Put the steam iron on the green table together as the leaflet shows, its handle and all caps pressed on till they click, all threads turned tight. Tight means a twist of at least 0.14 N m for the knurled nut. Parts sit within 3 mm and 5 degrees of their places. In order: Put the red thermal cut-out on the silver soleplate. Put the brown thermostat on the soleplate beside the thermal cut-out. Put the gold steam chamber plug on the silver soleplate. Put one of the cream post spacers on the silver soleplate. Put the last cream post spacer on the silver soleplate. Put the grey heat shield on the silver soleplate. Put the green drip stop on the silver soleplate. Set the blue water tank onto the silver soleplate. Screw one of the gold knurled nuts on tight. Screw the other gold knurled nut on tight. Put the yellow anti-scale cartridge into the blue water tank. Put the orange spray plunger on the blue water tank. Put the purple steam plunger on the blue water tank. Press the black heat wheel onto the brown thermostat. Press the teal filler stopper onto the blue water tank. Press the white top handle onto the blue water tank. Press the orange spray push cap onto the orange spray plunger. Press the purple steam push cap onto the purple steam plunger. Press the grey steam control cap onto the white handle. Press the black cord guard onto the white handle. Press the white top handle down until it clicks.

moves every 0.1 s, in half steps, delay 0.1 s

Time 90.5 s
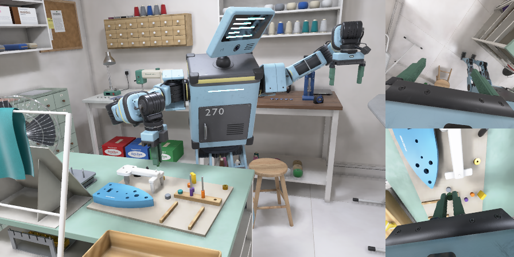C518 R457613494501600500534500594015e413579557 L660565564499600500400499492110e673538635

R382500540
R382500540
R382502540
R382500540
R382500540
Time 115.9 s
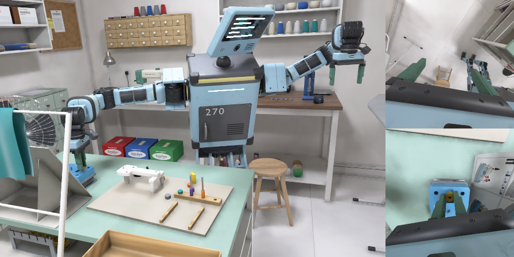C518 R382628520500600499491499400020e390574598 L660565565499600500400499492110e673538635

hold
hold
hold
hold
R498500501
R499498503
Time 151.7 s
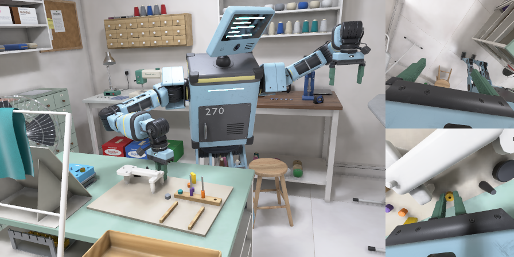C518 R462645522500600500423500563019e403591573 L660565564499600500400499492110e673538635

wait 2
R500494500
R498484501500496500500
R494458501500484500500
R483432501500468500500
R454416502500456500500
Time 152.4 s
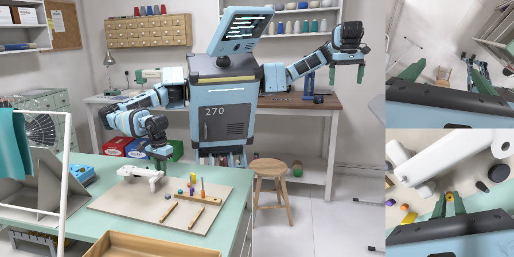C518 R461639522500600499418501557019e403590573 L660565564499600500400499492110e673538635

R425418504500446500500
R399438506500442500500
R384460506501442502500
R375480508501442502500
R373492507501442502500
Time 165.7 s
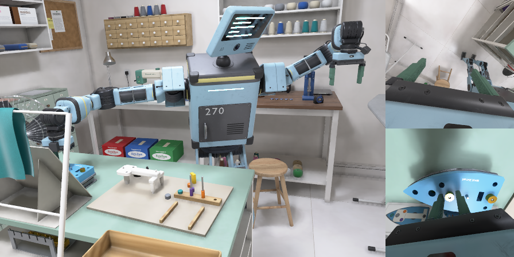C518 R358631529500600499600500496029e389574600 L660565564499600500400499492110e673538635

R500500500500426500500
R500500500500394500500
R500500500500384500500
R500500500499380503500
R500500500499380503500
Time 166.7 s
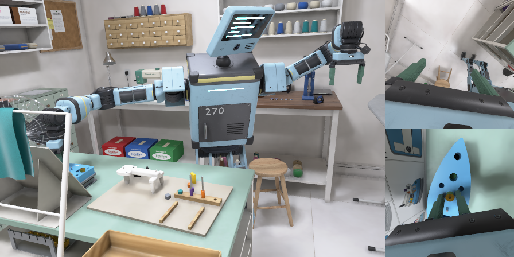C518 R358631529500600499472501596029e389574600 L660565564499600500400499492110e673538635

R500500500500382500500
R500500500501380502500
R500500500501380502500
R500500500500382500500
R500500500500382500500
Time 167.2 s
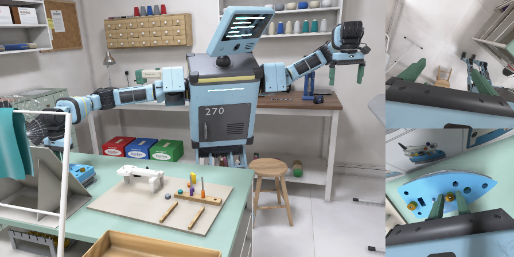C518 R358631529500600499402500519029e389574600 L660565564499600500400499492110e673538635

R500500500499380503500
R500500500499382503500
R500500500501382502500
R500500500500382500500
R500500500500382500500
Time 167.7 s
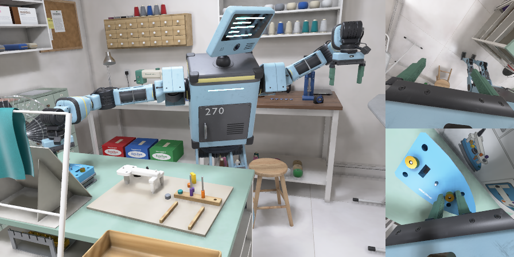C518 R358631529500600499430499428029e389574600 L660565564499600500400499492110e673538635

R500500500501382502500
R500500500499380503500
R500500500498380501500
R500500500500382500500
R500500500501382502500
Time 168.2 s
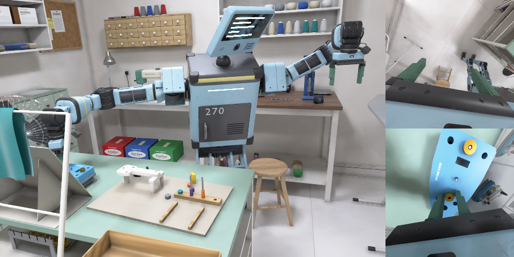C518 R358631529500600498543498410029e389575600 L660565564499600500400499492110e673538635

R500500500501408502472
R500500500500454500500
hold
hold
R500500500500528500500
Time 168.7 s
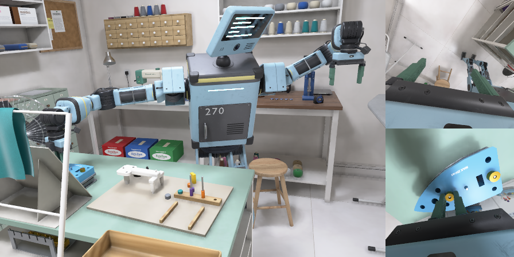C518 R358631529500600499583499444020e389575600 L660565564499600500400499492110e673538635

R500500500500574500500e498494501
R500500500499606498500
R502500499499618498500
R502500499499618498500
R501500497499618498500
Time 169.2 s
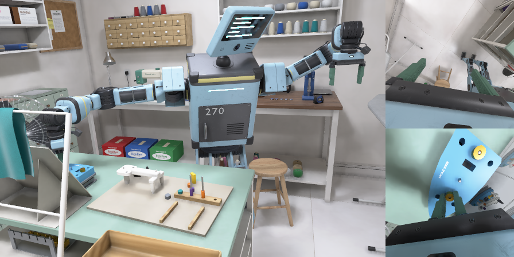C518 R358631529500600499518499402019e389574601 L660565564499600500400499492110e673538635

R501500497499620498500
R501500497499620498500
R501500497499618498500
R501500497499618498500
R501500497499618498500
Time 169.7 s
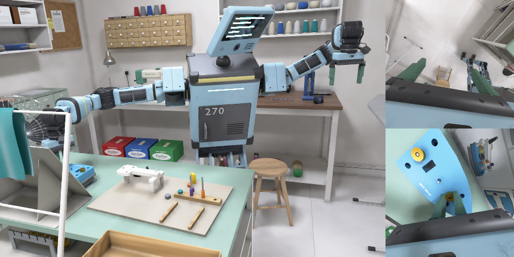C518 R358631529500600499421499439019e389574600 L660565564499600500400499492110e673538635

R501500497499618498500
R501500497499618498500
R499500498499618498500
R499500498499618498500
R501500497499620498500
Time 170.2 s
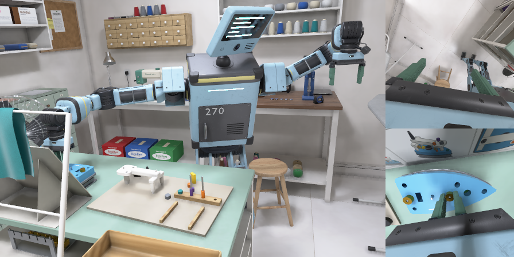C518 R358631529500600499410500543019e389574600 L660565564499600500400499492110e673538635

R501500497499620498500
R501500497499618498500
R499500498499618498500
R499500498497618499500
R499500498497618499500
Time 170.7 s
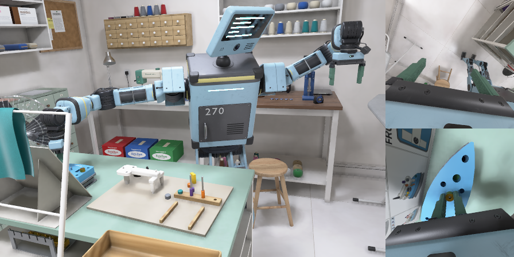C518 R358631529500600499486501599019e389575600 L660565564499600500400499492110e673538635

R499500498499618498500
R499500498499620498500
R499500498500620500500e498492501
R499500498500618500500
R499500498499622498500
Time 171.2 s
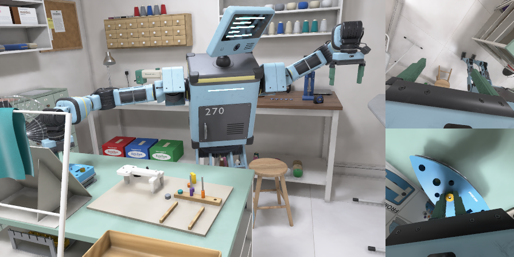C518 R358631529500600499581500558019e389574600 L660565564499600500400499492110e673538635

R499500498499596498500
R499500498500546500500
hold
hold
R500500500500500500510
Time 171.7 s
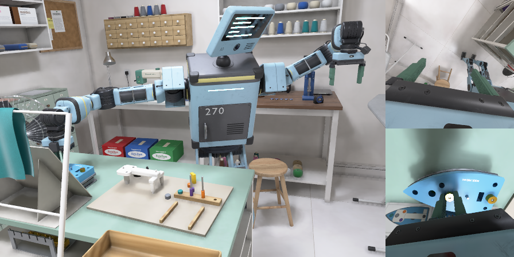C518 R358631529500600499600500496019e389574600 L660565564499600500400499492110e673538635

hold
hold
hold
R500500500500490500500
R500500500498450501500
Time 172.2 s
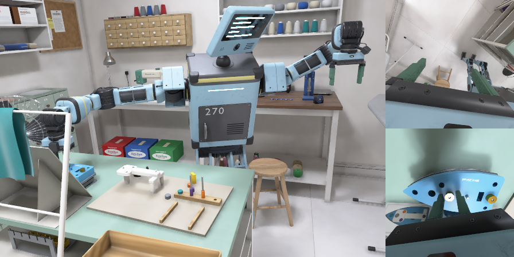C518 R358631529500600499600500496029e389574600 L660565564499600500400499492110e673538635

R500500500498408501500
R500500500501386502500
R500502500501382502500
R500500500501380502500
R500498500500382500500
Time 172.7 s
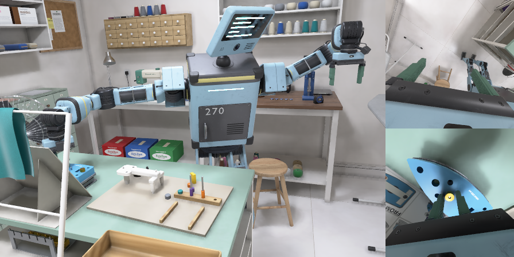C518 R358631529500600499565501576029e389574601 L660565564499600500400499492110e673538635

R500500500500382500500
R500502500500382500500
R500500500499380503500
R500500500499380503500
R500500500501382502500
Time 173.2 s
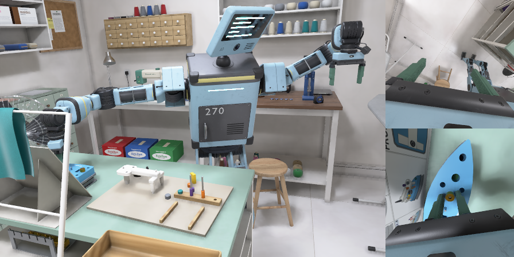C518 R358631529500600498472502596029e389574601 L660565564499600500400499492110e673538635

R500500500501382502500
R500500500500382500500
R500500500500382500500
R500500500501382502500
R500500500501380502500
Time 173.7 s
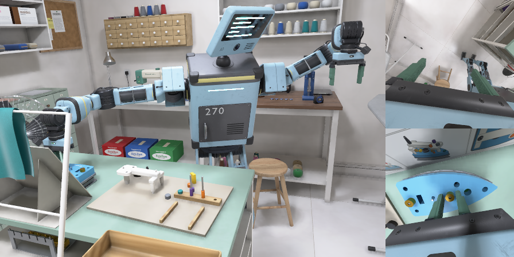C518 R358631529501600498402501519029e389574601 L660565564499600500400499492110e673538635

R500500500501380502500
R500500500501382502500
R500500500498382501500
R500500500500380500500
R500500500501382502500
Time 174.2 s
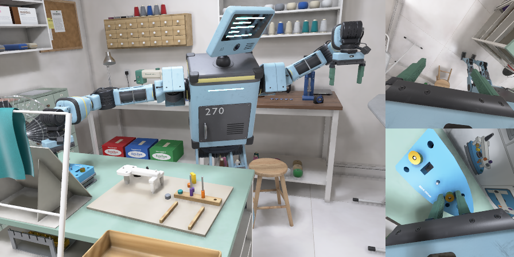C518 R358631529500600498448499415029e389574600 L660565564499600500400499492110e673538635

R500500500501382502500
R500500500498382501500
R500500500498380501500
R500500500501380502500
R500500500501390502472
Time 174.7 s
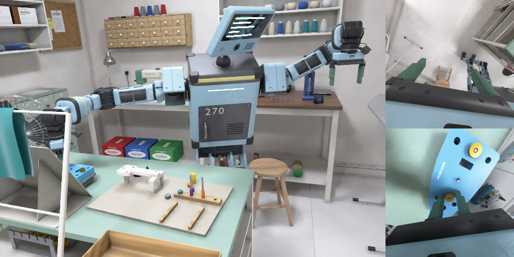C518 R358631529500600498543498410029e389574601 L660565564499600500400499492110e673538635

R499500498500430500500
hold
hold
R500500500500508500500
R500500500500548500500
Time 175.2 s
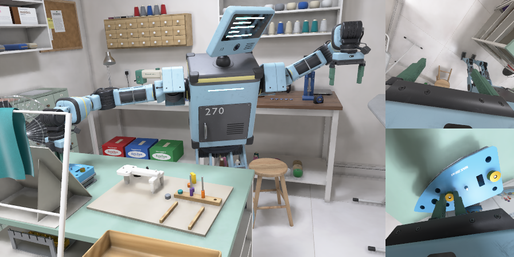C518 R358631529500600499582499443019e389575600 L660565564499600500400499492110e673538635

R500500500500594500500
R502500499499616498500
R502500499499618498500
R502500499499618498500
R502500499499618498500
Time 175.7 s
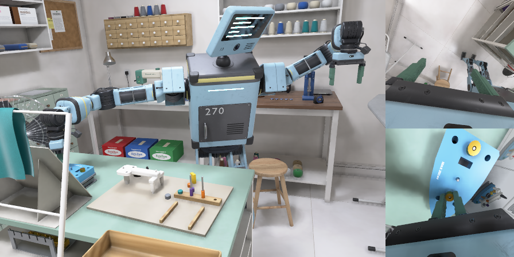C518 R358631529500600499518499402019e389574600 L660565564500600500400500492110e673538635

R502500499499618498500
R502500499499618498500e498494501
R501500497499620498500
R501500497499620498500
R501500497499618498500
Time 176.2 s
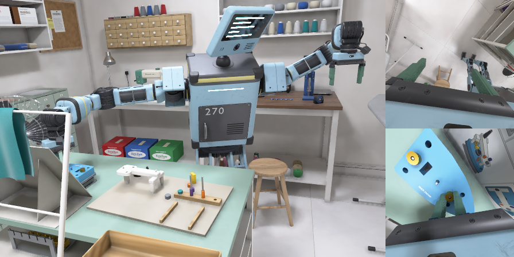C518 R358631529500600499420499439019e389574600 L660565564499600500400499492110e673538635

R501500497497618499500
R501500497497618499500
R501500497499620498500
R501500497499620498500
R499500498497618499500
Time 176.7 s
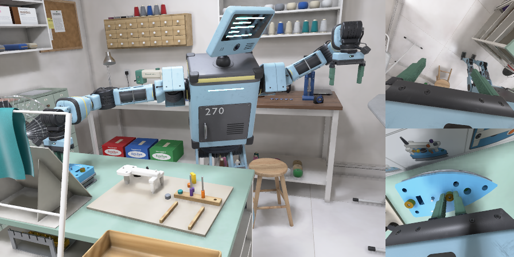C518 R358631529500600500415500553019e389574600 L660565564499600500400499492110e673538635

R499500498497618499500
R499500498497618499500
R499500498499618498500
R499500498499620498500
R499500498497620499500
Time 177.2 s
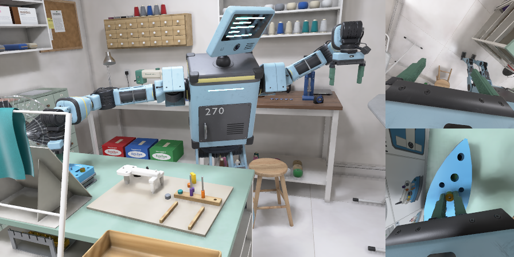C518 R358631529500600499497501600019e389574600 L660565564499600500400499492110e673538635

R499500498497618499500
R499500498499618498500
R499500498499618498500
R500500500500618500500
R500500500500612500500
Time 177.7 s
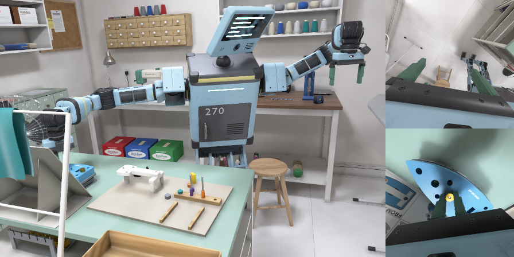C518 R358631529500600499593500538019e389574600 L660565564499600500400499492110e673538635

R500500500500570500500
R500500500500526500500
hold
hold
R500500500500500500510
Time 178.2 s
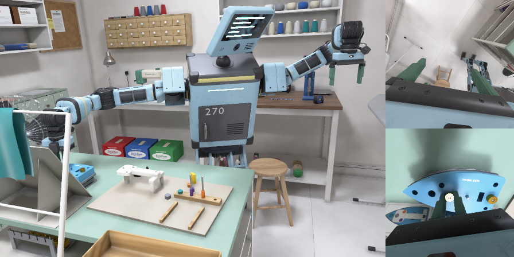C518 R358631529500600499600500496019e389574600 L660565564499600500400499492110e673538635

hold
hold
hold
R500500500500492500500
R500500500500452500500
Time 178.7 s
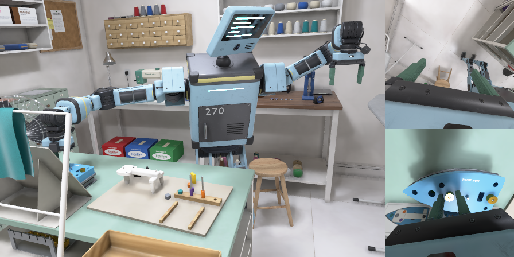C518 R358631529500600499600500497029e389574600 L660565564499600500400499492110e673538635

R500500500500410500500
R500500500500390500500
R500500500500386500500
R500500500501386502500
R500500500499386503500
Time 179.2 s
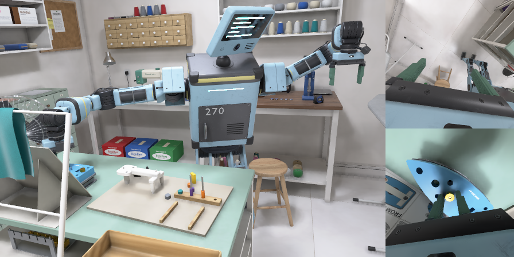C518 R358631529500600499575500566029e389575600 L660565564499600500400499492110e673538635

R500500500498386501500
R500498500500386500500
R500500500501384502500
R500500500501384502500
R500500500501386502500
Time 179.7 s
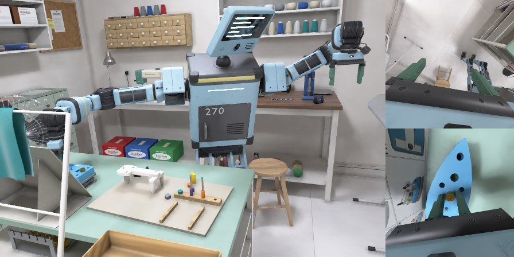C518 R358631529500600499468501595029e389574601 L660565564499600500400499492110e673538635

R500500500500386500500
R500500500500386500500
R500500500501384502500
R500500500501384502500
R500500500500386500500
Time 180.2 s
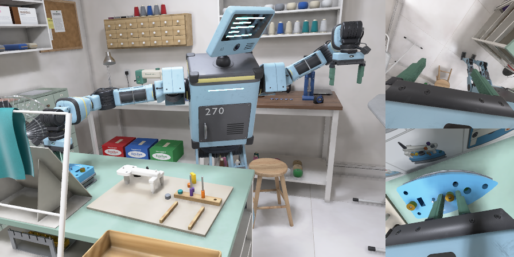C518 R358631529500600499404500528029e389575600 L660565564499600500400499492110e673538635

R500500500500386500500
R500500500501386502500
R500500500499386503500
R500500500498384501500
R500500500501384502500
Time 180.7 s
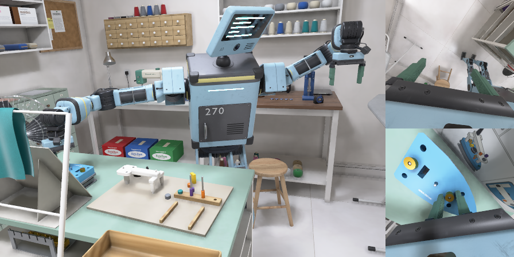C518 R358631529500600499428499430029e389575600 L660565564499600500400499492110e673538635

R500500500501386502500
R500500500500386500500
R500500500500386500500
R500500500501388502472
R500500500499424503500
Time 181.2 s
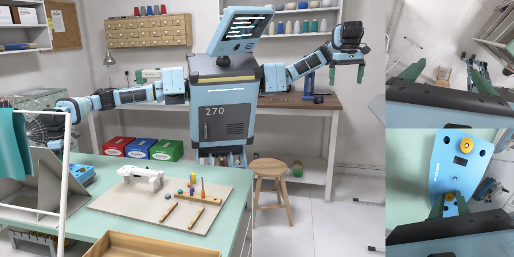C518 R358631529501600499526499404029e389575600 L660565564499600500400499492110e673538635

R500500500498468501500
hold
R502500499500504500500
R502500499499540498500
R502500499499582498500
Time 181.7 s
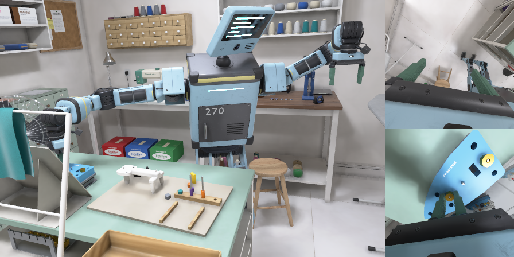C518 R358631529500600499557499418020e389575601 L660565564499600500400499492110e673538635

R502500499499606498500
R502500499499612498500
R502500499499614498500
R502500499499614498500
R502500499499614498500
